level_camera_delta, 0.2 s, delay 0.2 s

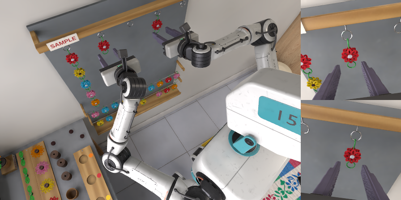R 46 592 638, -46 37 81, 87 0 49, 52. L -165 593 519, -45 37 81, 87 0 49, 52. Base. Camera 1190, 0 88 47, 100 0 0

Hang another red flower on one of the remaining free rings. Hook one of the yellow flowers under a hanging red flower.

R521592492500500500500 L511591488500500500500 B500500500
